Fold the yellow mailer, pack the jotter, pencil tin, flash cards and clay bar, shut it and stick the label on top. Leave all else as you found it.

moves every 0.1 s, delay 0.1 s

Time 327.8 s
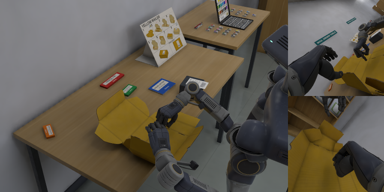C535 R524742534467590471432457441000t521545585i517552626m506543577r490540567l478539560e611744531 L514710486473561575498577437052t515487624i521419625m504419625r487419622l472417609e580751431

Rt495449533i503543499m498555544r497544553l497525546
Rt497455514i505532495m499553528r497561540l493560537
Rt499472500i503517496m500536508r500549514l494562515
Ri502508498m500517500r501525500l498537497
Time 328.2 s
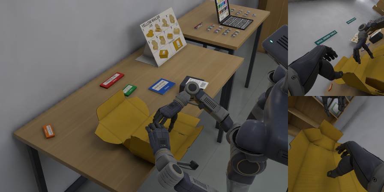C535 R524742534467590471432457441087t516495624i520601626m504594626r487588624l473578609e611744531 L514711486473561575498577437052t515487624i521419625m504419625r487419622l472417609e580751431

Rr500512498l500513495
Rl500505497
Rr500504499
Lt513493501i501491500m500497501r500499500
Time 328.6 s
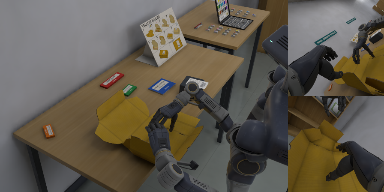C535 R524742534467590471432457441096t515488623i521606624m504606626r487606622l472601604e611744531 L514711486473561575498577437052t515487624i521419625m504419625r487419622l472417609e580751431

Lt540473494i502475497m500484502r499490501l499497499
Rl500503498 Lt553451479i504453485m500452495r498472498l495486496
Lt539435462i504454478m500444486r497453488l492475489
Lt502433454i504466477m500450476r496451477l490469482
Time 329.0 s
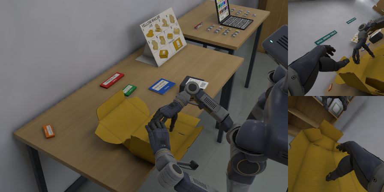C535 R524742534467590471432457441096t515488623i521606624m504606626r488607622l472601604e611744531 L514711486473561575498577437054t564453613i524382617m504386626r486399622l469408607e580751431

Lt485455467r497467479l492474480
Lt488482487i501493493r499487490l496486487
Lt496499501i497507507m500503503r500496497l499496495
Lt499514510i491535525m500539521r500515511l500504504
